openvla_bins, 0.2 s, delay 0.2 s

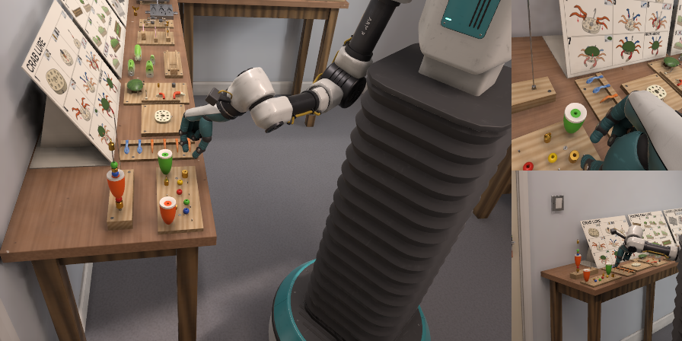R -154 -49 1012, -30 88 37, -78 -45 44, 8, tips 15 29 123, 16 61 124, 6 44 74, -10 40 66, -21 40 59. Base. Camera 691, 10 -78 -62

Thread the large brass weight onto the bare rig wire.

128 136 132 128 126 126 28 128 124 129 127 134 129 128 128 129 128 128 129 128 128 129 128 128 128
